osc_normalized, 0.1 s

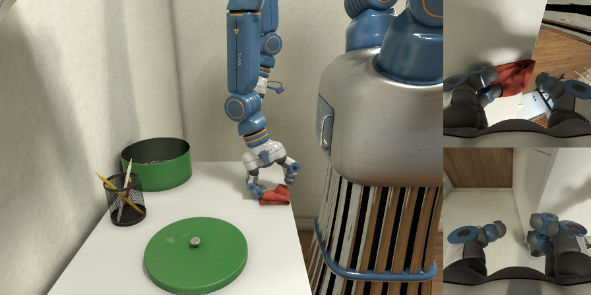R 379 -150 135, 26 17 -95, -2 98 17, 30, tips 0 -27 108, 15 26 110, -16 26 110. L 320 151 29, -36 18 -92, -93 -15 34, 49, tips 0 37 108, 15 -35 110, -16 -35 110. Camera 386 840 424, 9 -92 -39, -100 -8 -4

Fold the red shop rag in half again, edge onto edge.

[0.000, 0.000, 0.000, 0.000, 0.000, 0.000, 0.48, 0.000, 0.000, 0.000, 0.000, 0.000, 0.000, 0.000, 0.000, 0.000, -0.054, 0.027, 0.000, 0.000, 0.000, 0.000, 0.12, 0.000, 0.000, 0.000, 0.000, 0.000, 0.000, 0.000, 0.000, 0.000]
